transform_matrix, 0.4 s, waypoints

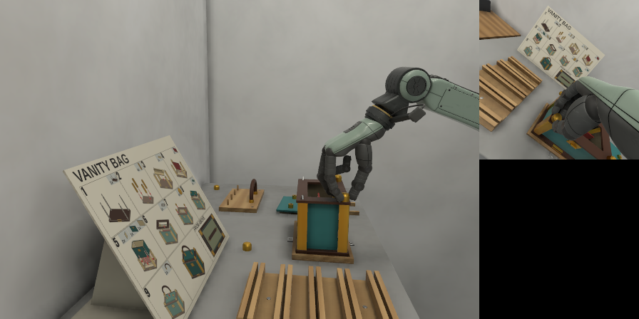R 669 166 154, -1 1 -100, 100 9 -1, 11, tips 15 40 148, 31 69 149, 8 71 149, -14 49 73. Base. Camera 746 967 373, 19 -97 -18, -98 -19 -1
matrix: -0.090 0.996 -0.011 0.669 0.996 0.090 0.013 0.166 0.014 -0.010 -1.000 0.154; gripper: 0.011; thumb: 0.015 0.040 0.148; index: 0.031 0.069 0.149; middle: 0.008 0.071 0.149; ring: -0.014 0.049 0.073
base: 0.000 0.000 0.000

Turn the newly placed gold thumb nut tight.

matrix: 0.235 0.972 -0.004 0.670 0.972 -0.235 0.011 0.166 0.010 -0.006 -1.000 0.155; gripper: 0.000; thumb: 0.025 0.067 0.139; index: 0.029 0.059 0.145; middle: 0.007 0.059 0.144; ring: -0.014 0.050 0.069
